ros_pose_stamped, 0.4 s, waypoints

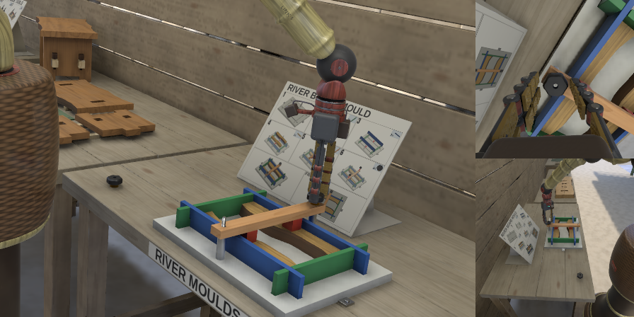R 585 -497 964, 0 0 -100, -86 -52 0, 48. Base. Camera -473 -1311 1464, 67 67 -32, 73 -67 10
pose: {position: {x: 0.5851, y: -0.4970, z: 0.9642}, orientation: {x: 0.871, y: -0.491, z: -0.001, w: 0.001}}
gripper: {position: 0.0481}
base: {forward: 0.0000, left: 0.0000, turn_left: 0.000}

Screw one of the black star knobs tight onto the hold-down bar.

pose: {position: {x: 0.5848, y: -0.4978, z: 0.9634}, orientation: {x: 0.998, y: -0.057, z: -0.002, w: 0.000}}
base: {forward: 0.0003, left: 0.0000, turn_left: 0.000}
